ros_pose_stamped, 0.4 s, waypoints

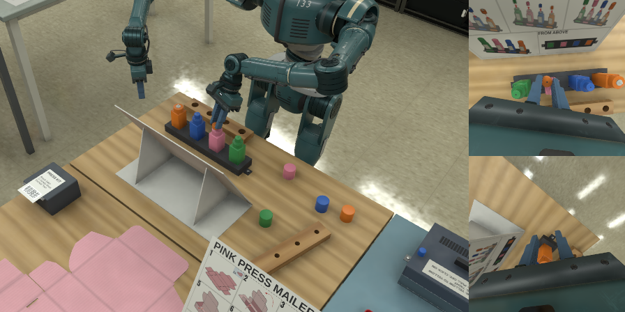R 498 -299 1012, 0 2 -100, -64 -77 -1, 33. L 454 -1 1015, 34 -8 -94, -29 -96 -2, 19. Base. Camera 1377 774 2050, -57 -43 -70, -63 77 4
right_pose: {position: {x: 0.4977, y: -0.2992, z: 1.0115}, orientation: {x: -0.941, y: 0.339, z: 0.004, w: 0.007}}
right_gripper: {position: 0.0329}
left_pose: {position: {x: 0.4536, y: -0.0012, z: 1.0150}, orientation: {x: 0.973, y: -0.148, z: 0.175, w: 0.016}}
left_gripper: {position: 0.0194}
base: {forward: 0.0000, left: 0.0000, turn_left: 0.000}

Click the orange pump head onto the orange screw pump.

right_pose: {position: {x: 0.4973, y: -0.2990, z: 1.0117}, orientation: {x: -0.941, y: 0.339, z: 0.004, w: 0.007}}
left_pose: {position: {x: 0.4379, y: -0.1440, z: 1.0191}, orientation: {x: 0.950, y: -0.257, z: 0.172, w: 0.037}}
left_gripper: {position: 0.0005}
base: {forward: 0.0002, left: 0.0002, turn_left: 0.000}
